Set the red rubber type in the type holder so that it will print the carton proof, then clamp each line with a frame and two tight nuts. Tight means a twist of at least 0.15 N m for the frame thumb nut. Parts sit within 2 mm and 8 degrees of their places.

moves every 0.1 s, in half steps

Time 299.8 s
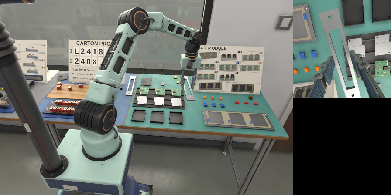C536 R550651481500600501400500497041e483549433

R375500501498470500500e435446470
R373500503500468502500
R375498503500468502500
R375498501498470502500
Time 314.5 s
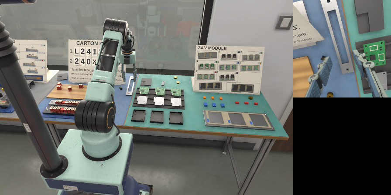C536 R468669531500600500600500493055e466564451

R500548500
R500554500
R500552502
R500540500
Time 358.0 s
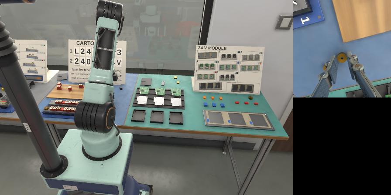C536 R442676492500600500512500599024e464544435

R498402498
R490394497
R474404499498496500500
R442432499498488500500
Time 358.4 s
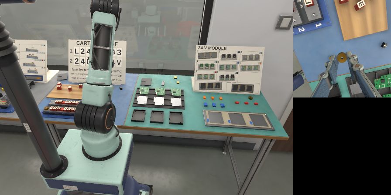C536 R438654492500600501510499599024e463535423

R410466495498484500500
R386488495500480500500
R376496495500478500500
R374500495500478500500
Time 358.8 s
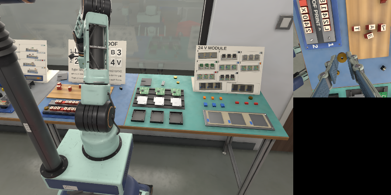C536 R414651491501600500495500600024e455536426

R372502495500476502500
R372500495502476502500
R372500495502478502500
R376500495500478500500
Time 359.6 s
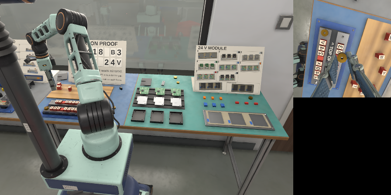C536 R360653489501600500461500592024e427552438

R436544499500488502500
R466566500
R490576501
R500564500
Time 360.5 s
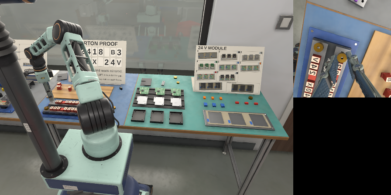C536 R353671489500600500458500591024e419563443

R498502500
R498506500
R498508500
R498508500
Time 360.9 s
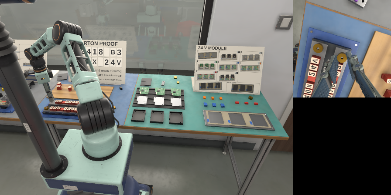C536 R353672489500600500458500591024e419563444

R496506500
R496506500
R498504500
R500504500
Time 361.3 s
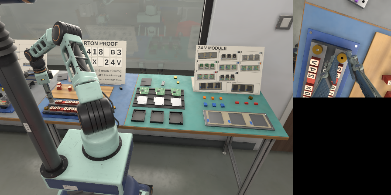C536 R352673488500600500458500591024e418564444

R500504500
R500506500
R500506500
R500506500
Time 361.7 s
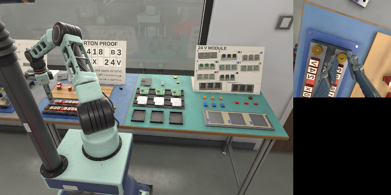C536 R353674488500600500458500591024e418565444

R500504500
hold
hold
R500506500500546500500e496500498
R500506500500592502500
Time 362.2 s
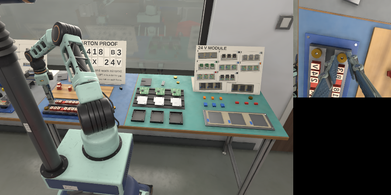C536 R353674488500600500480500598024e417565444

R500506500500610502500
R500504500500610500500
R500504500500610500500
R500506500500598500510
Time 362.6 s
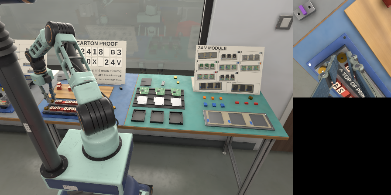C536 R353674488500600500558500582024e413562440

R500506502500530500505
R500504502500456500500
R500500500500416500500
R498502500500410498500
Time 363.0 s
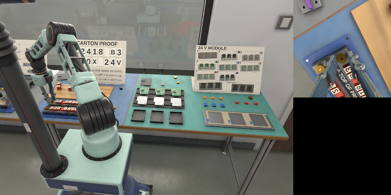C536 R353675488500600500528500596029e414563441

R498502500500442498500
R500500500500480500500
hold
hold
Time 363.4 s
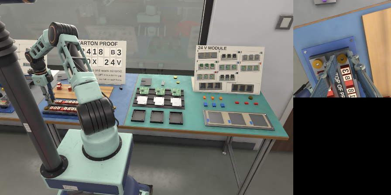C536 R352675488500600500512500599029e415564442

R511500505
R517498508
R493498509
R465500508
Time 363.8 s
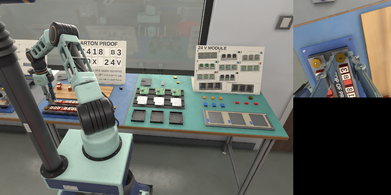C536 R353675489500600500512500599030e415564442

R466500498
R487500486
R520498482
R539498491
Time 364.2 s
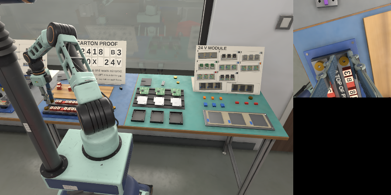C536 R351675488500600501512499599030e414564441

R536500502
R510500515
R478500518
R457500509
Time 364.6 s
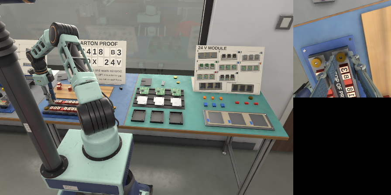C536 R352675489500600499512501599029e415564442

R464500498
R487500486
R520500484
R541498491
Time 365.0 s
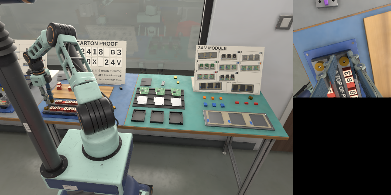C536 R352675488500600501512499599030e414564441

R536500502
R513500514
R480500518
R459500509
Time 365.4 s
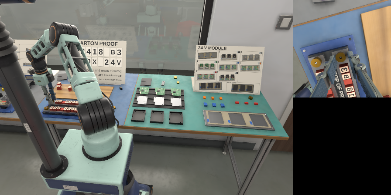C536 R352675489500600499512501599029e415564442

R464500500
R488500484
R520500482
R541498491
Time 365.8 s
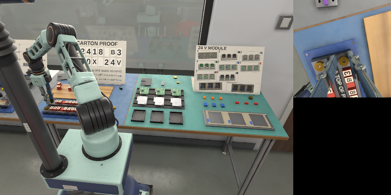C536 R352675488500600501512499599029e414564441

R536500500
R513498514
R480500518
R459502509
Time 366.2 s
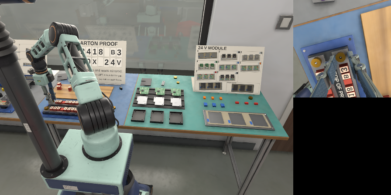C536 R352675489500600499512501599030e415564442

R464500498
R487500486
R520500484
R541500491
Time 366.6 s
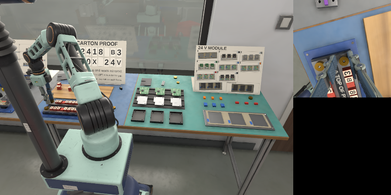C536 R352675488500600501512499599030e414564441

R536500500
R513500514
R480500518
R459500509
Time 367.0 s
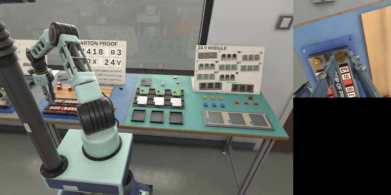C536 R352675489500600499512501599029e415564442

R464500500
R487500486
R522500482
R541500491
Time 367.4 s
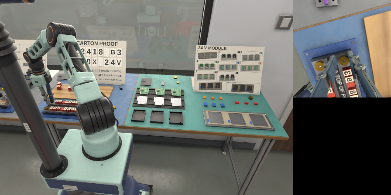C536 R352675488500600501512499599030e414564441

R534500502e527490507
R513498514
R480500518
R459500509
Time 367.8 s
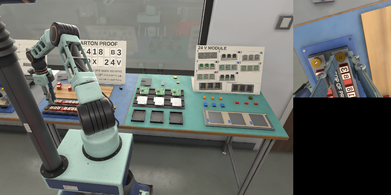C536 R352675489500600500512500599029e416564443

R464500498
R487500486
R520500482
R541500491
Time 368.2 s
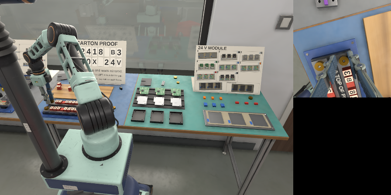C536 R352675488500600501512499599029e414564442

R536500500
R514500514
R480500518
R456502511
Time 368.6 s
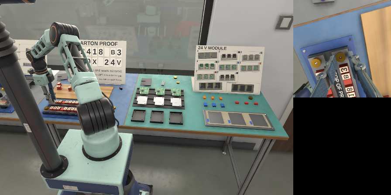C536 R352675489500600499512501599030e416564443

R464500498
R489500487
R522500482
R539500491
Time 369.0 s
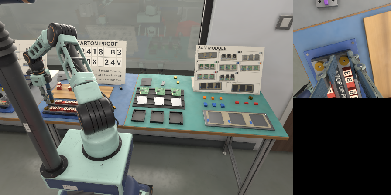C536 R352675488500600501512499599030e414564442

R525500497
R495498505
R487500507
hold
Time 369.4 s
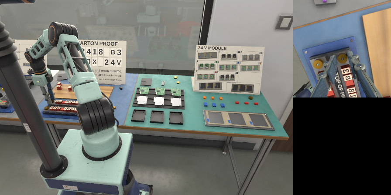C536 R352675488500600500512500599029e415564442

hold
hold
R511500505
R519500510
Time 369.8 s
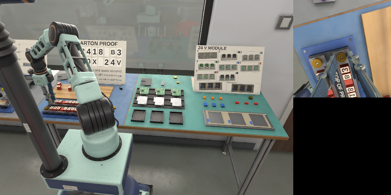C536 R354675489500600500512500599029e416564442

R495500511
R465500508
R464500498
R487500486
